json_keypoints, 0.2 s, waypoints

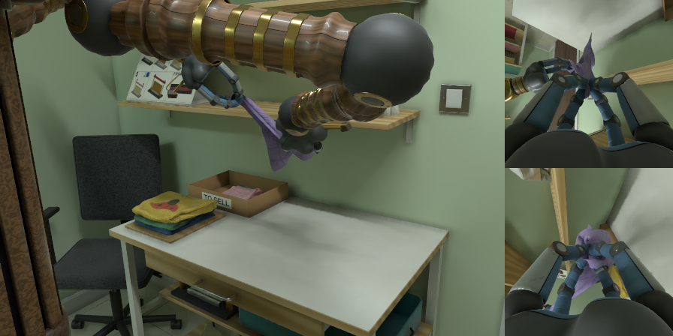R 660 -264 360, 82 43 -38, -57 50 -65, 7, tips 0 -13 177, 12 0 176, -1 14 176, -13 0 177. L 582 -90 465, 49 -51 -71, 17 85 -50, 2, tips 0 12 175, 11 0 174, 2 -10 174, -10 2 174. Base. Camera -358 -878 617, 76 59 -28, 61 -79 -4
{"right": {"points": [562.2, -316.0, 405.6, 668.0, -270.7, 369.2, 652.9, -257.3, 351.8], "thumb": [0.0, -12.6, 177.1], "index": [12.5, 0.1, 175.8], "middle": [-0.7, 13.7, 176.5], "ring": [-13.4, 0.4, 176.7]}, "left": {"points": [524.1, -29.3, 550.2, 584.3, -80.9, 459.4, 580.6, -99.7, 470.4], "thumb": [0.0, 11.6, 174.7], "index": [10.7, 0.3, 174.0], "middle": [1.6, -10.1, 174.1], "ring": [-10.1, 1.8, 173.8]}, "base": [0.0, 0.0, 0.000]}

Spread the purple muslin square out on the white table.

{"right": {"points": [561.7, -311.8, 406.5, 665.7, -265.0, 368.0, 654.5, -255.0, 354.9], "thumb": [0.0, -14.6, 176.1], "index": [12.5, 0.1, 174.8], "middle": [0.3, 11.7, 174.5], "ring": [-11.4, 0.4, 174.7]}, "left": {"points": [523.9, -27.2, 549.6, 584.1, -79.9, 459.6, 580.8, -96.9, 469.6], "thumb": [0.0, -3.2, 164.8], "index": [-13.1, 0.1, 157.0], "middle": [-0.4, 13.2, 156.9], "ring": [12.5, 0.2, 157.7]}, "base": [0.1, 0.0, 0.000]}
